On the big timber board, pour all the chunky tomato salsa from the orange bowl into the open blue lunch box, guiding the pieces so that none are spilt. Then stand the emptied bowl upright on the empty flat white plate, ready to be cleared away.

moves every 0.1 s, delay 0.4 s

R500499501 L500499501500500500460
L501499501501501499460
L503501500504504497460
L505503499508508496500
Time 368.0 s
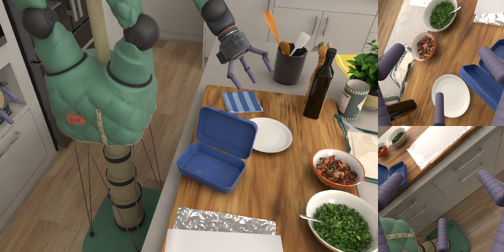C541 R387629405575547454453489412102e338537494 L551628448551562440418513444102e462527498

L508505498512512495500
L510506498514514495460
L511507498516516495469
L510507498517517496500
L510507498518517497500
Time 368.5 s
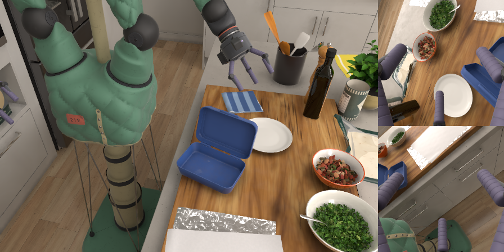C541 R386629405575547454453489412102e338537494 L552629448550563441416519449084e464527498

L510507498518517498500
L510507498518516497500
L511507498518516496500
L510507498518516495500
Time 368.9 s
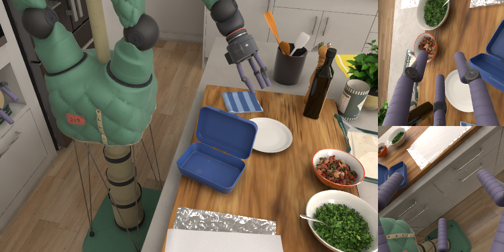C541 R387629405575547454453489412102e338537494 L556631446543571445410530469043e472525497

L511506498518516494500
L511506498517515493500
L511507497517515492500
L512507497516516491500
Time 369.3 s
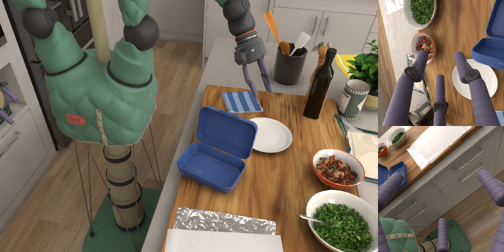C541 R387629405575547454453489412102e338537494 L559634445536581453407537493043e480523496

L513507496515517490500
L513507497514517489500
L513508497513518489500
L513508496512519489500
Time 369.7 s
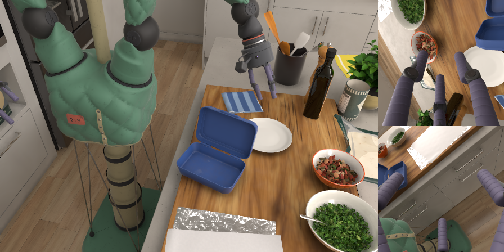C541 R387629405575547454453489412102e338537494 L562637444535586463411542516043e486523495

L514509496511520490500
L515509495510520490500
L514511496509520491500
L514510495509521490500
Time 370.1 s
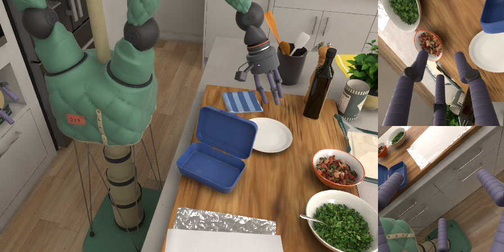C541 R387629405575547454453489412102e338537494 L567639443538588470421548540043e492524493

L514511496509521490500
L515510496509521490500
R499498502 L515511496509520490500
L515510496509520490500
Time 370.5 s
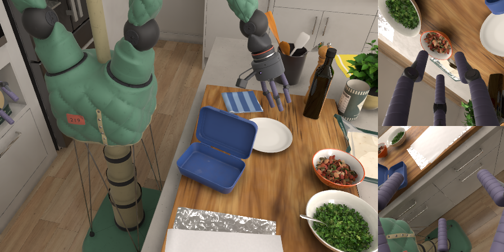C541 R387629405575547454453489412102e338537494 L571643441541587471438549561043e497526490

L514512496509520490500
L514511495509520490500
L513512495510520490500
L513512496510520490500
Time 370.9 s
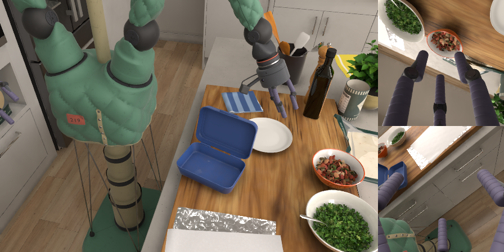C541 R387629405575547454453489412102e338537494 L576647439543585471459548578043e502529487

L513512496510520490500
L513512496510520490500e517510491
L513512496510520489500e517511491
L513513496510519489500e517512491
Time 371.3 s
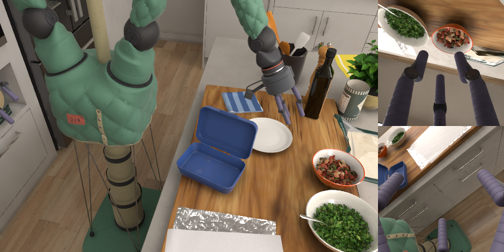C541 R387629405575547454453489412102e338537494 L581651436545584470483542589043e508532484

L512514496511519489500e517513491
L512514496511519489500
L511514496511519489500
L511514496511519489500
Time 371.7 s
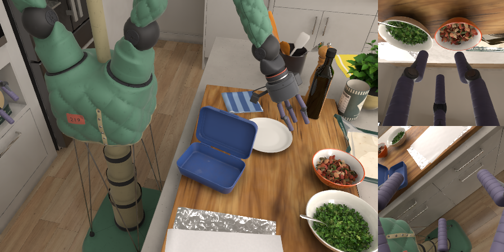C541 R387629405575547454453489412102e338537494 L585656434548582468508532594043e513536481

L510515496511519489500
L510515496511519489500
L509516495511519489500
L509516495511519489500
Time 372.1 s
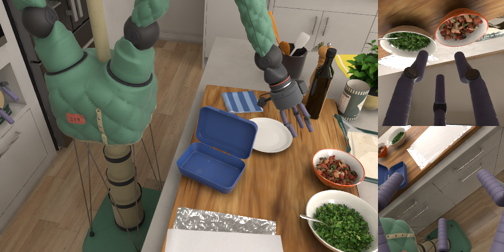C541 R387629405575547454453489412102e338537494 L589661433550580468531518593043e518540479

L508517495510519489500
L509517495509520489500
L508517496509520489500
L507518495509520489500
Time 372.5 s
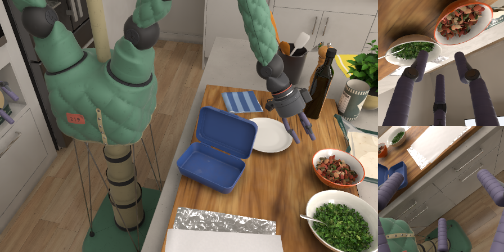C541 R387629405575547454453489412102e338537494 L593666431553578467551501586043e522545476

L506518495508520489500
L505519495508520489500
L506518496508520488500
L505518496508519488500
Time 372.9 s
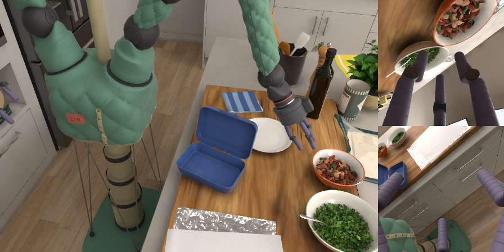C541 R387629405575547454453489412102e338537494 L596672429554576464568486572043e527551474

L504515497507516490500
L502511497506512492500
L501506499504508495500
L500502500
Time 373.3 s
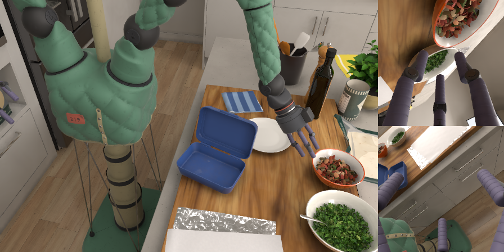C541 R387629405575547454453489412102e338537494 L598679427555573459579470553043e532557473

hold
hold
hold
hold
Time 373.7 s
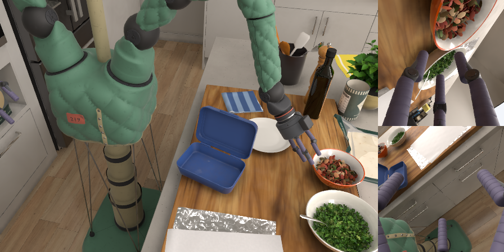C541 R387629405575547454453489412102e338537494 L599683425555571456583461540043e534561472

hold
L499497502
L498496503
hold
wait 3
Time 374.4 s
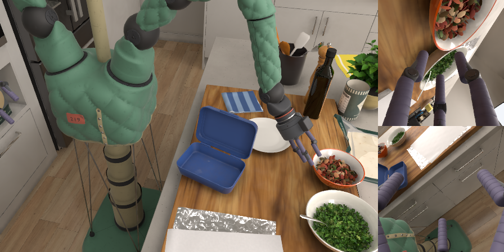C541 R387629405575547454453489412102e338537494 L599683425555571456583460539043e534561472

L503503498
L507510495
L513519491
L516527489499500499500
L517528488
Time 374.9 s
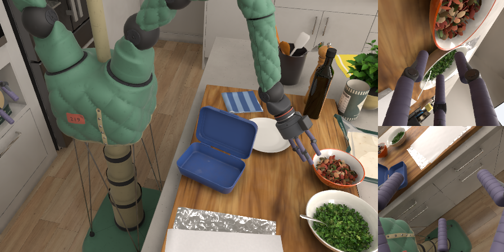C541 R387629405575547454453489412102e338537494 L599683426555571456583460539043e534560472

L515527489
L511520491
L507514494
L503507497
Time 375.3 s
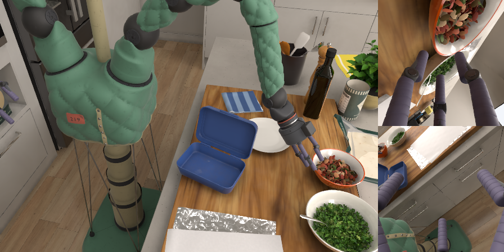C541 R387629405575547454453489412102e338537494 L603690423555570455583460539043e539569469

hold
hold
hold
hold
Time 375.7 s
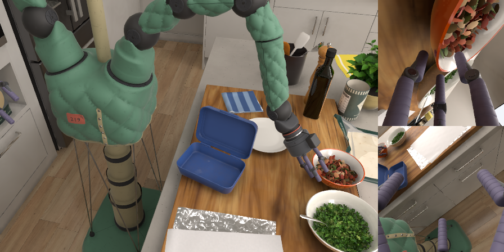C541 R387629405575547454453489412102e338537494 L607697420556570455583460540043e541575467

L500498501500500500460
L500498501500500500460
L499498501500500500460
L499498502
L499498502500500500460
L499498502500500500470
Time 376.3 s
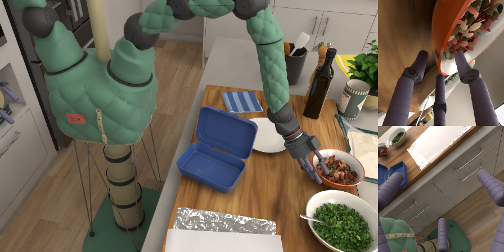C541 R387629405575547454453489412102e338537494 L607697419556570455583460540043e541576467

hold
hold
L499495502
L498490502
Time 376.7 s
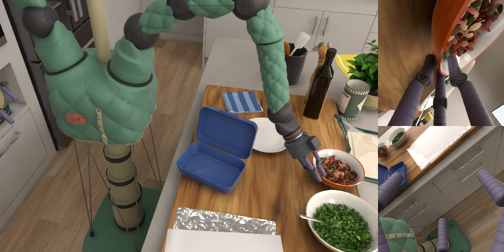C541 R387629405575547454453489412102e338537494 L607697419556570455583460539010e541576467

L494481502500498500500
L489469503500494499500
L479461498500490498500
L467462492500486499500e476465490
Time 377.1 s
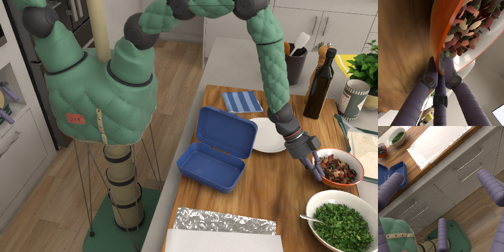C541 R387629405575547454453489412102e338537494 L607697419555570455583460539009e541575467

L457466484500483499500
L452470474501482499500
L449473467501482499500
L445476465501482500500
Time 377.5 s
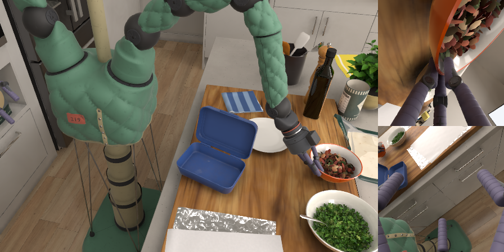C541 R387629405575547454453489412102e338537494 L603689419558570459580460545009e536566466

L439481468501482500500
L434486474501483500500
L430488480500483500500
L428489485499484502500
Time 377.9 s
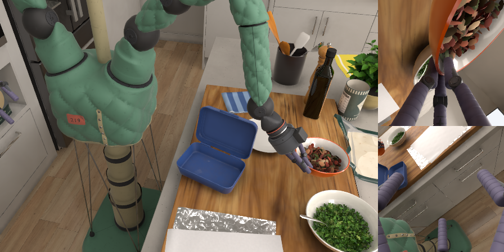C541 R387629405575547454453489412102e338537494 L589680410565570471569460560009e526558459

L428487487497485504500
L428484487495485506500
L428482487493486508500
L428482488492487509500
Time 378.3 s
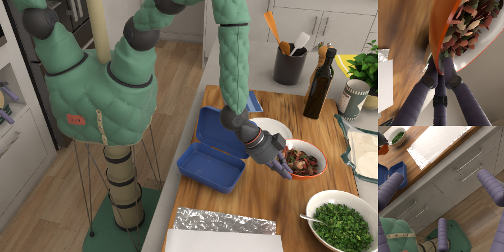C541 R387629405575547454453489412102e338537495 L568676401568571484557461573009e517555450

L427484490491487511500
L426488493490487513500
L426493497490487515500
L430499502489488516500
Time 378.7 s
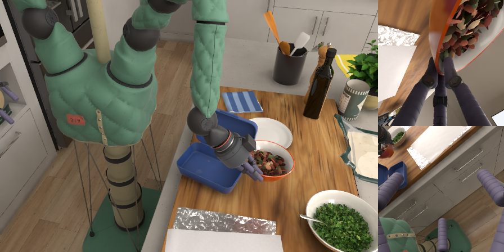C541 R387629405575547454453489412102e338537495 L546672397565576491546470584009e507550447

L439503505489488517500
L454506508490489516500
L470505508492491515500
L484504507494493512500
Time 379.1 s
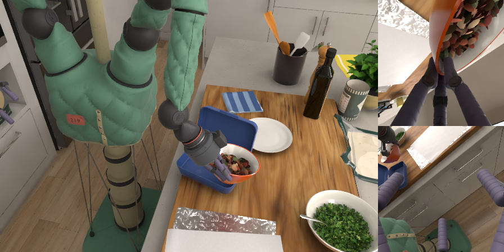C541 R387629405575547454453489412102e338537495 L523669394555583490537487592009e500545448

L494502505496495508500
hold
hold
hold
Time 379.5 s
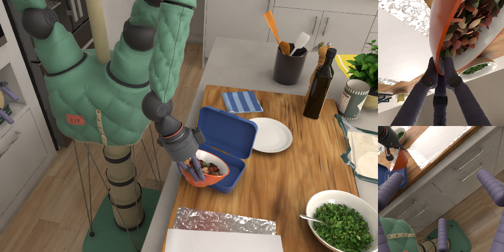C541 R387629405575547454453489412102e338537495 L509671396541590486526503596009e499543450

L499497502501500500500
hold
hold
hold
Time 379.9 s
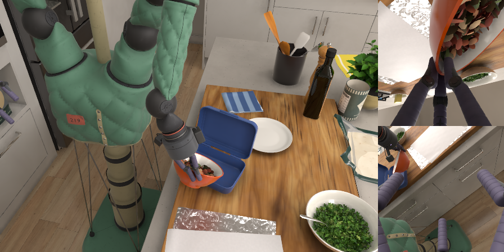C541 R387629405575547454453489412102e338537495 L508672396537592484523507597009e499543451

L499498502501500500500
hold
hold
Le501499495
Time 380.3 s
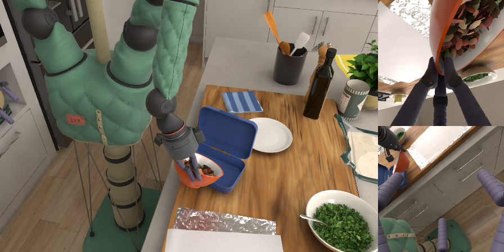C541 R387629405575547454453489412102e338537495 L508672396537592485523507597009e499543451

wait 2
L502496502498500501500
L504493504495500503500
L509490507489501506500e509490521
L513488510484501508500
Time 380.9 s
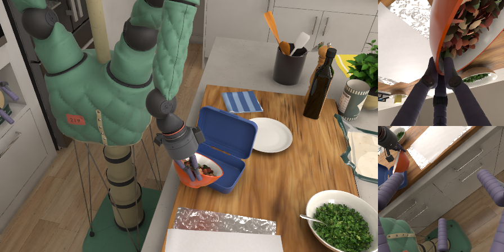C541 R387629405575547454453489412102e338537495 L508672396537592485523507597009e500542450

L515487511482502509500
L515488512483502509500
L512490513485502508500
L510492513487501508500
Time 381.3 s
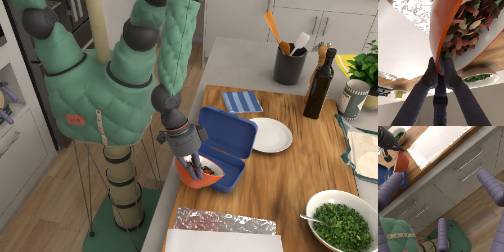C541 R387629405575547454453489412102e338537495 L511671397532591474523519596009e502539456

L508493513489501507500
L508493512490501507500e496502526
L507494513492501507500
L506494513493500506500
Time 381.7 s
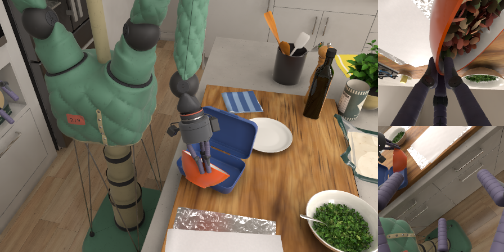C541 R387629405575547454453489412102e338537495 L515668400523587457522539590009e504537468

L506495512494500506500
L506495511493500505500
L505495510493500505500
L504495510493500505500
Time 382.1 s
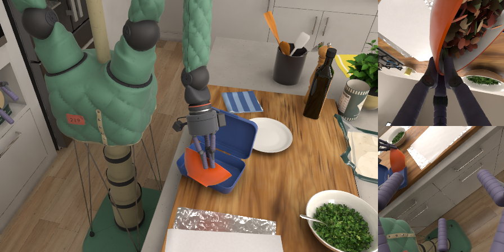C541 R387629405575547454453489412102e338537494 L518666403516584448519549585009e502538476

L504494509494500505500
L503494509494500506500
L502494510494500506500
L501495511493500506500e504502504
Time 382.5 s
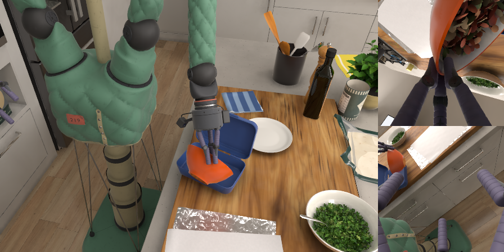C541 R387629405575547454453489412102e338537494 L520666406512580441516557581009e503537478

L500495512493500505500
L500495513493500505500
L499495513493500505500
L499495513494500505500
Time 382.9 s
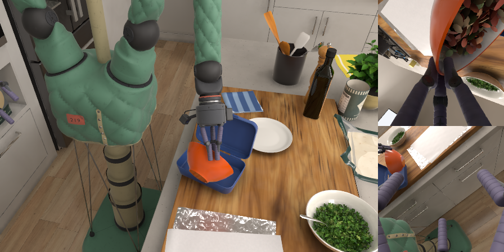C541 R387629405575547454453489412102e338537494 L521665409507576436513563576009e506537479

L500495513494500505500
L500496513493500505500
L500496513493500505500
L500496513493500505500
